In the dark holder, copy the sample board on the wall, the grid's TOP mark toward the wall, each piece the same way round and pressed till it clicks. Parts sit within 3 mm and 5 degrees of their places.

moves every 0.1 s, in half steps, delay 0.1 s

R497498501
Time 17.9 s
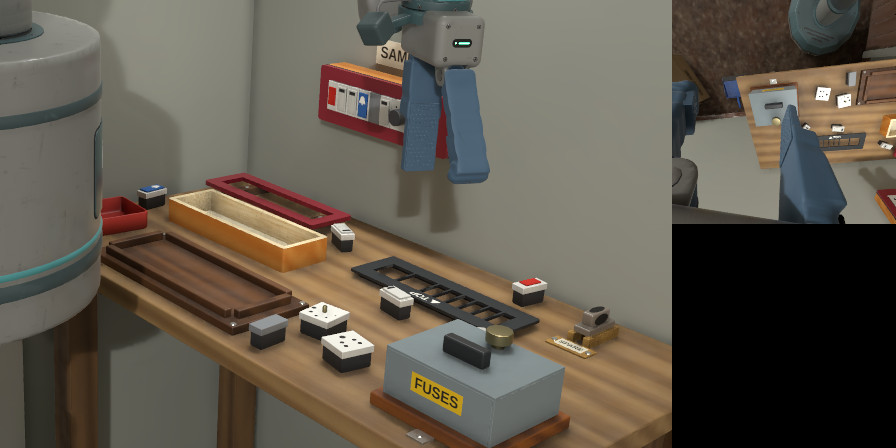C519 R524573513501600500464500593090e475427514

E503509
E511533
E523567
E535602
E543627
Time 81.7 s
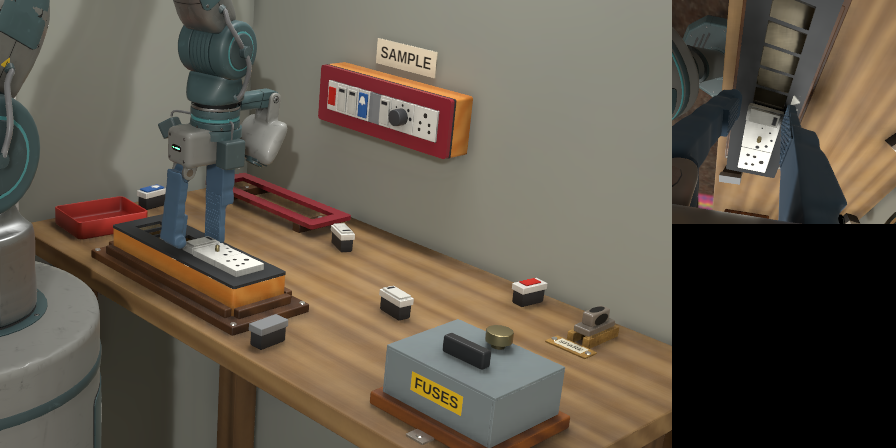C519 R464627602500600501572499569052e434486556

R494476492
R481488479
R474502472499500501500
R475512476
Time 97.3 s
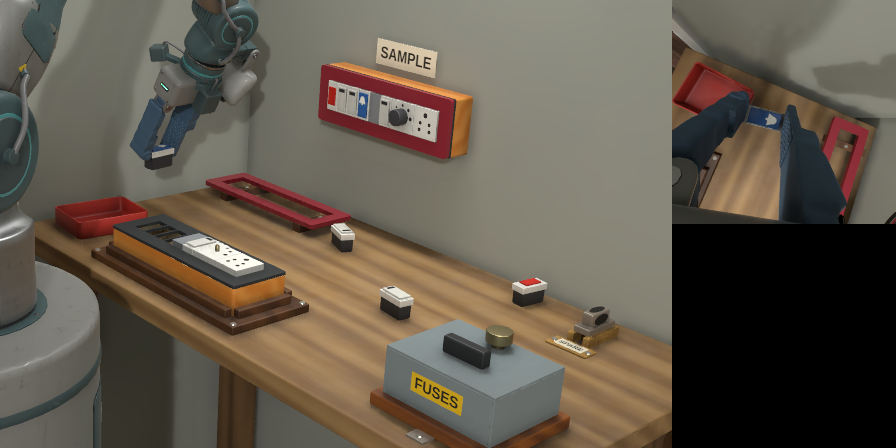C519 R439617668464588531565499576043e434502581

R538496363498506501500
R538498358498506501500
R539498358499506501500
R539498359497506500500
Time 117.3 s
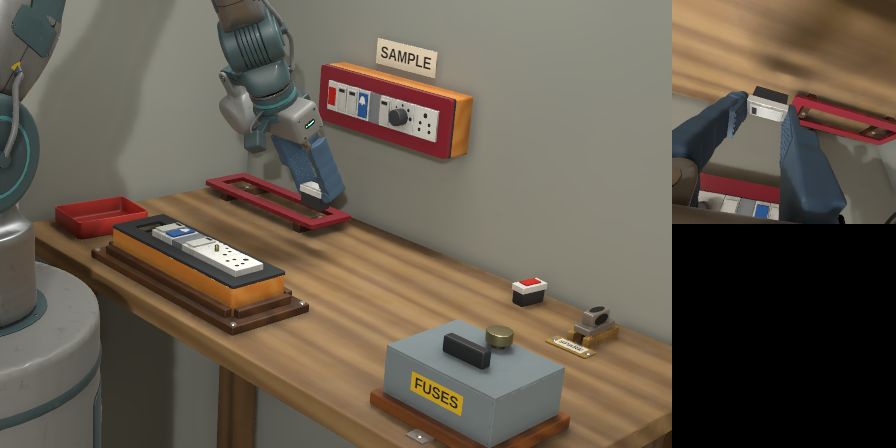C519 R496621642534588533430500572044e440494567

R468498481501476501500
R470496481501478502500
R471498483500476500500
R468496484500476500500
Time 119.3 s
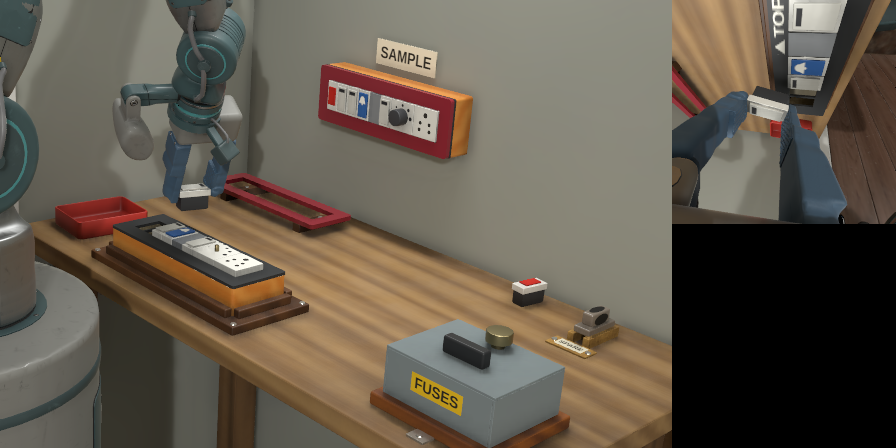C519 R448618616476588541415501448044e432482547

R469516479500474500500
R486516488
hold
R499500496
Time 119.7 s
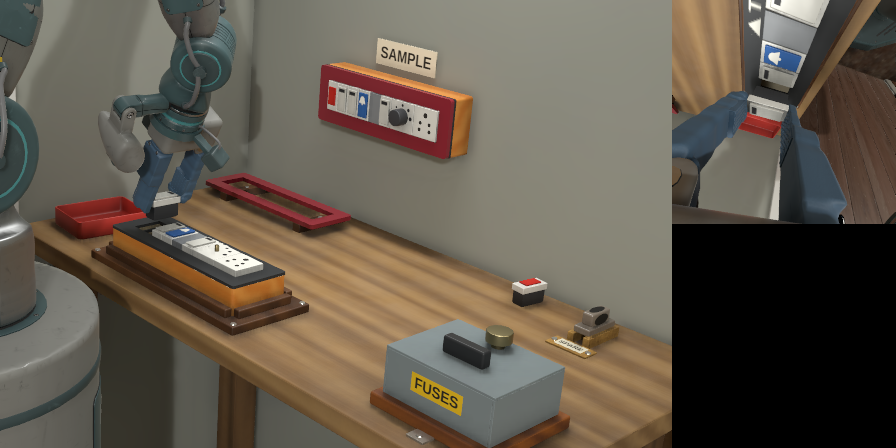C519 R441621611467588534428501431044e432483549

hold
hold
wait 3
R499502499500498500500
R497508500
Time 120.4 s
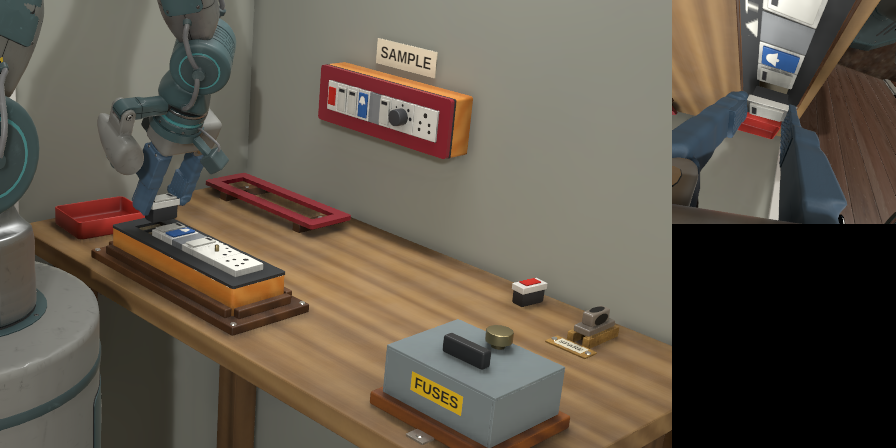C519 R440621611468588534428500431044e432483549

R497516500
R499520499
R499524496
R500522497
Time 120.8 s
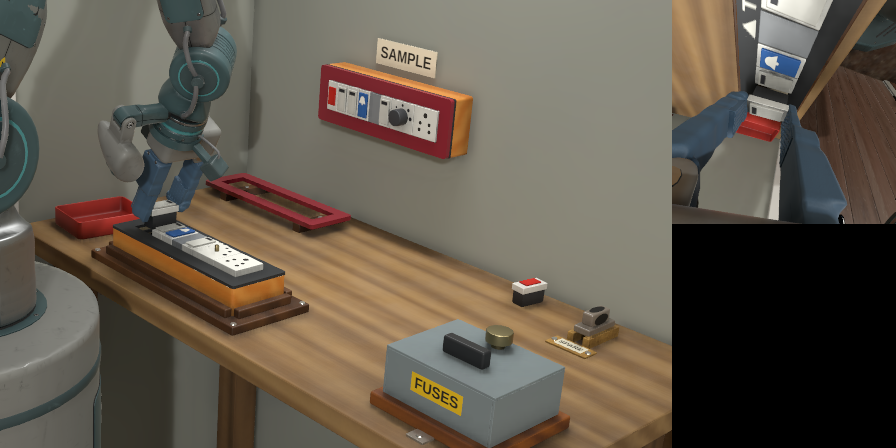C519 R440625611467588534429500430044e435485553

R499514499
hold
hold
hold
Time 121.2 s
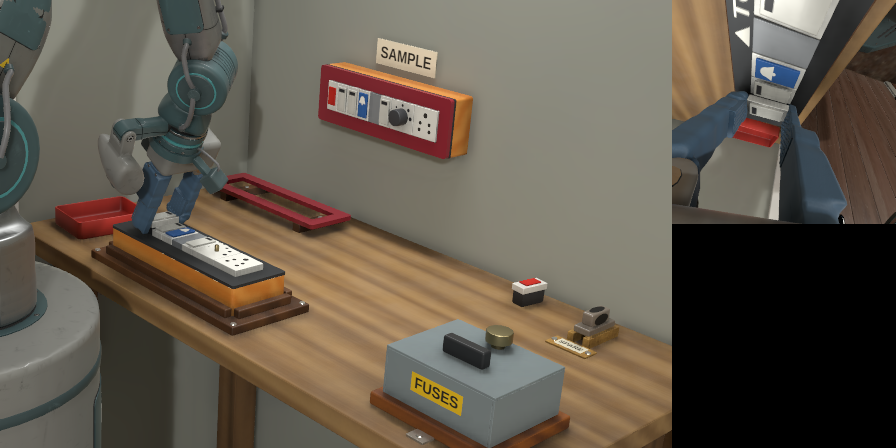C519 R440628611467588534428500430044e436486555

hold
R497498497500500500510
R497498497501500499508
hold
R500496497
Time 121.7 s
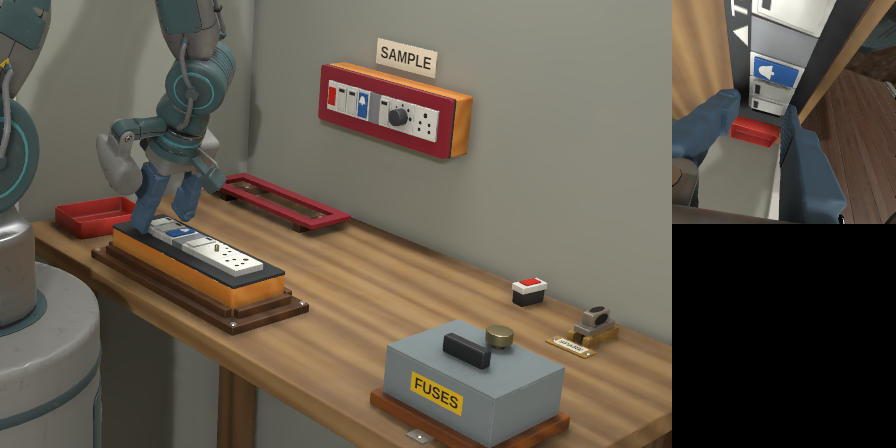C519 R440628611468588534428501430052e436486554

R501494499
R500478497
R499466499499500499500
R504472501487500490500
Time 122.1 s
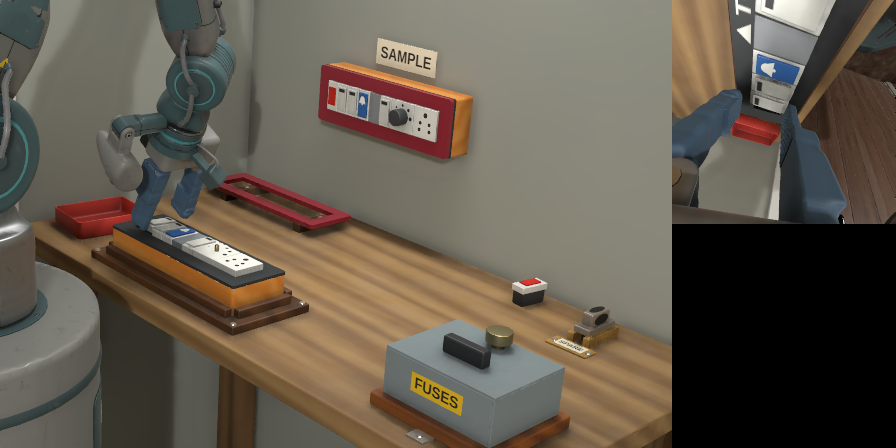C519 R440625611468588534428501430052e435486553

R510490507476498479500
R516502512466498469500
R517504514463498464500
R520504514466500464500
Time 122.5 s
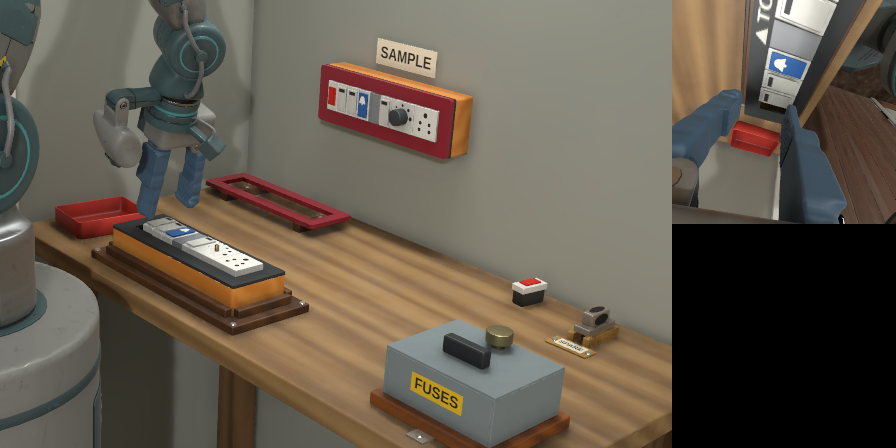C519 R443624613485598514429499430052e428484554

R516508510473500470500
R511516506480502480500
R506524500
R501524499496500496500
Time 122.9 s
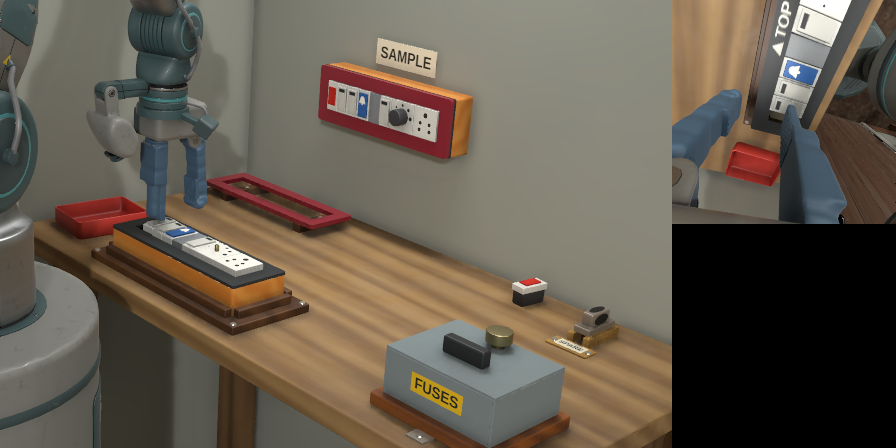C519 R445626615499600500428499430052e425486560

R499518496
hold
hold
R501494496
R504472496
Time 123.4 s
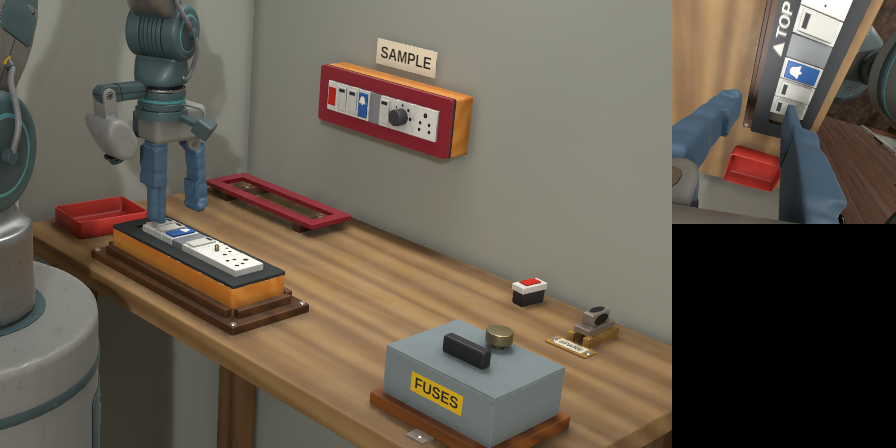C519 R445627615500600499429499430052e425487562

R517450494503500500500
R530442490503502500500
R552456487
R576478485501502501500
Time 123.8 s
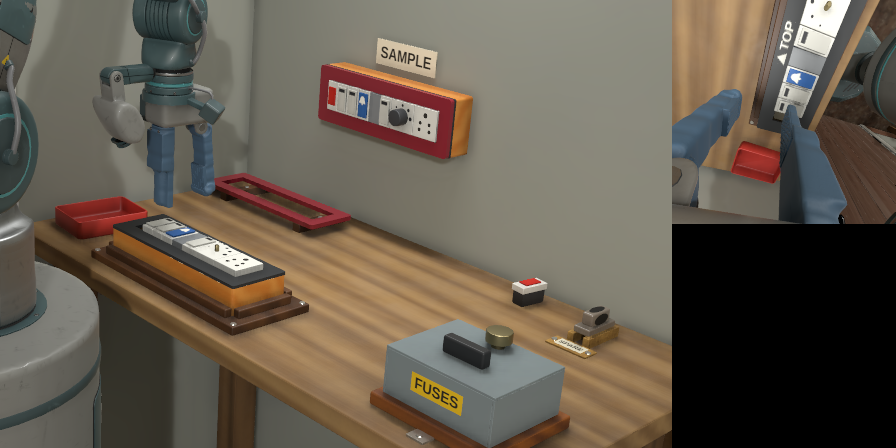C519 R450618614500600500428500431052e426484555

R603498480503504503500
R623506476503506503500
R635510473503506503500
R638512475501506501500
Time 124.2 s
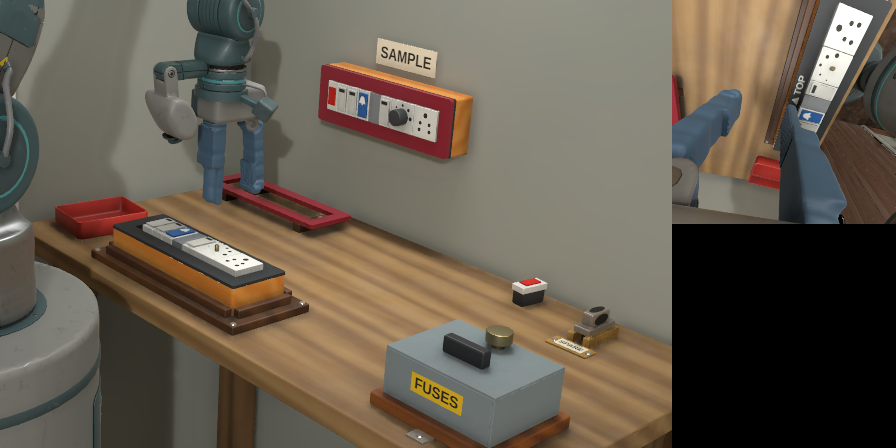C519 R468618611498600501427499432052e433486555

R637512473503506500500
R639512473503506500500
R638512472503506500500
R638512473503506500500
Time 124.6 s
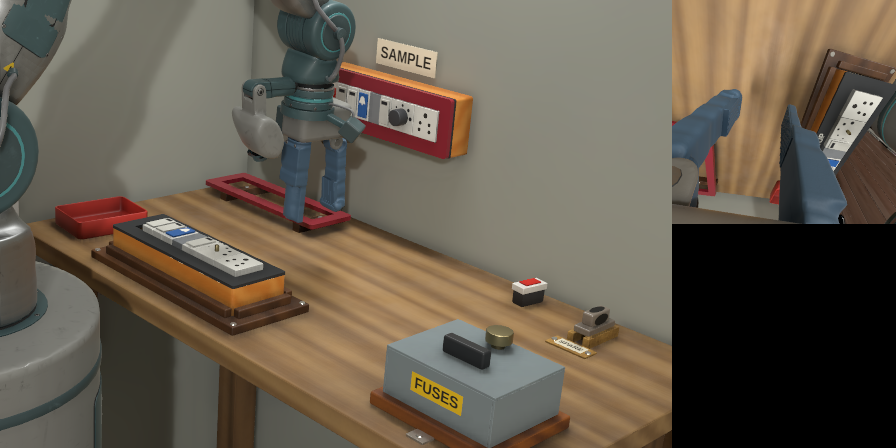C519 R499621606495600504424499435052e453494556

R638512474503504500500
R640512474503504500500
R639514473504506501500
R638514474504506501500
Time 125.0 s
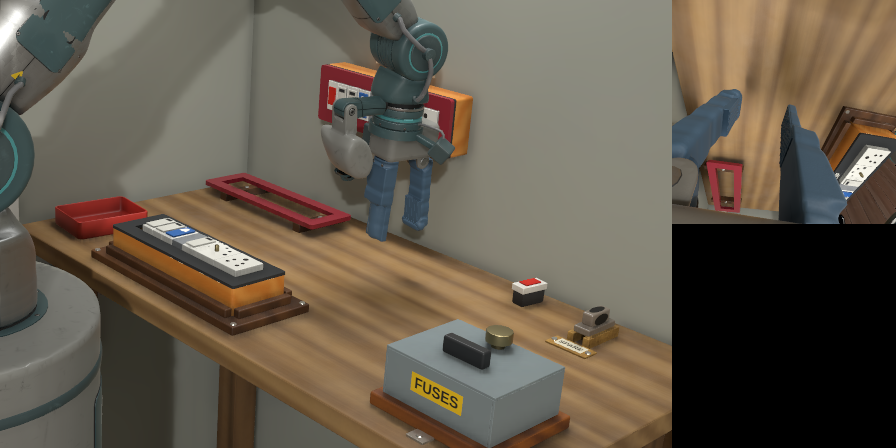C519 R524623602494600505422499438052e465502555

R638512475503506500500
R634512476503506500500
R618510478503506500500
R595510482
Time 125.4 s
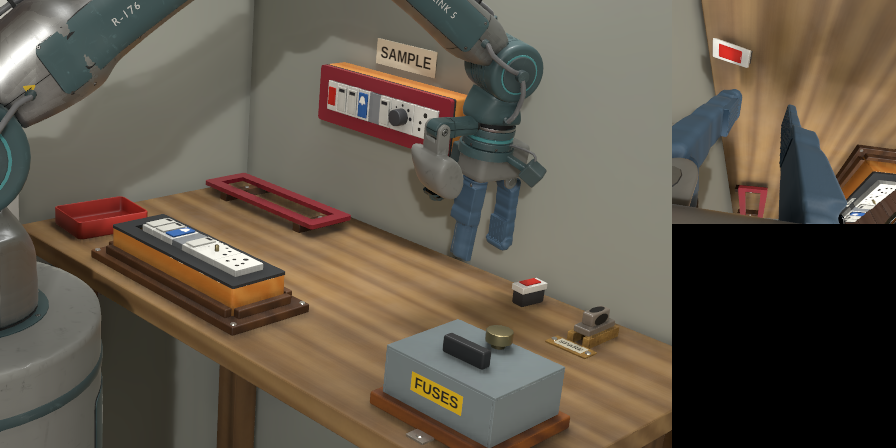C519 R552626597492599508420499441052e482517554

R561512490502502497500
R532516496502502497500
R511510498
hold
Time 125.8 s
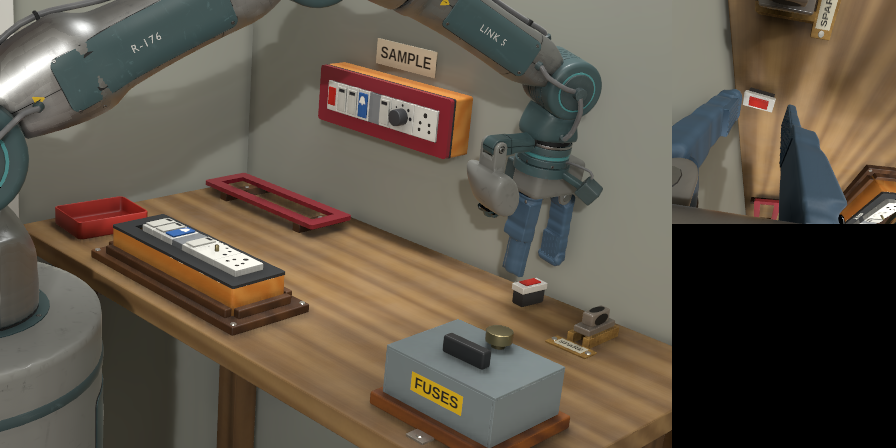C519 R566629594492599510418499442052e491529553

hold
hold
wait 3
R497496501
hold
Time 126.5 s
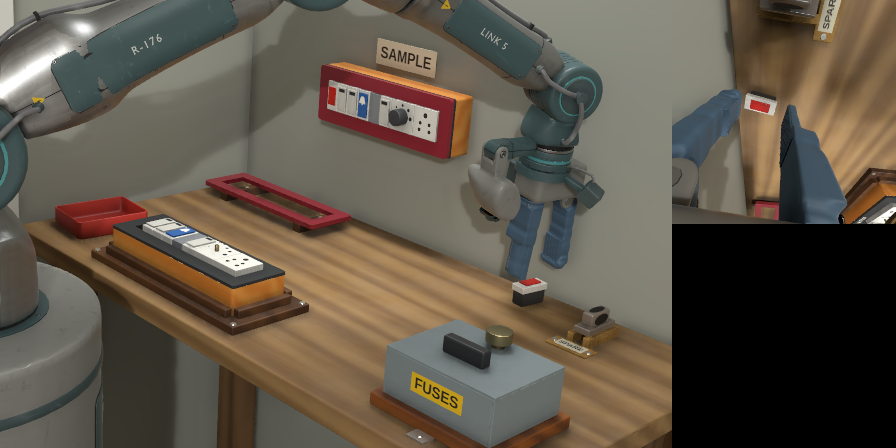C519 R566629594493599510418500443052e491528553

hold
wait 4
R502508504
R506520509
R506530509
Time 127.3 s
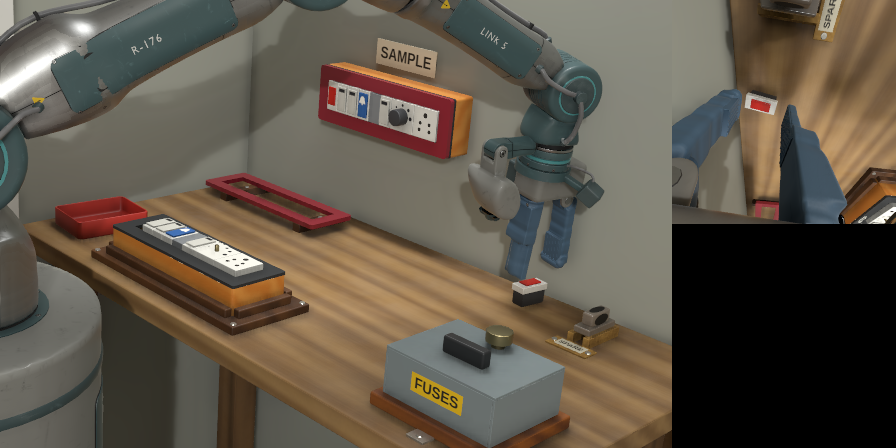C519 R567630595493599510418500443052e492530553

R502530504
R499528502
R497526501
R498516499
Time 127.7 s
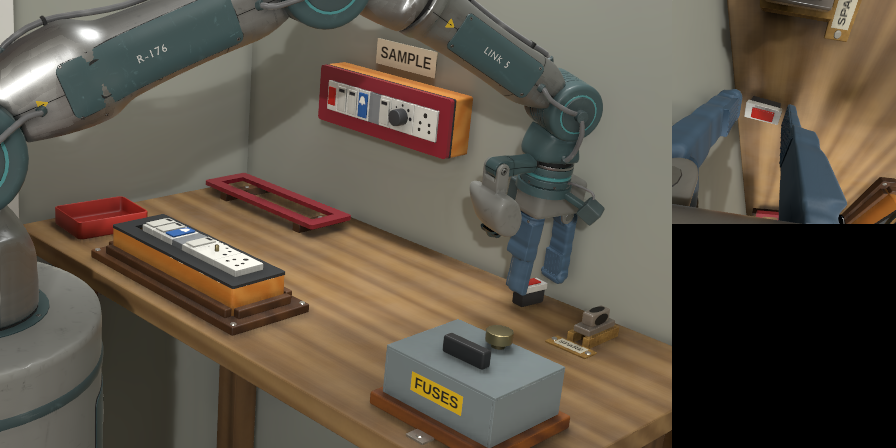C519 R568637596493599510418500443052e493534554

hold
hold
R498496499500498500460
R498498499500498500460
